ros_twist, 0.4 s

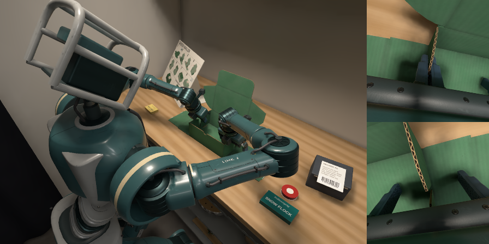R 522 -114 17, 32 0 -95, 1 -100 0, 110. L 541 96 46, 52 1 -85, 1 -100 0, 3. Base. Camera -88 -502 687, 51 62 -60, 76 -65 -3

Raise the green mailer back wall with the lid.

right_twist: {linear: {x: 0.000, y: 0.001, z: 0.005}, angular: {x: 0.01, y: 0.00, z: 0.02}}
right_gripper: {position: 0.110}
left_twist: {linear: {x: -0.003, y: 0.000, z: -0.002}, angular: {x: 0.00, y: 0.00, z: -0.01}}
left_gripper: {position: 0.004}
cmd_vel: {linear: {x: 0.000, y: 0.000}, angular: {z: 0.000}}
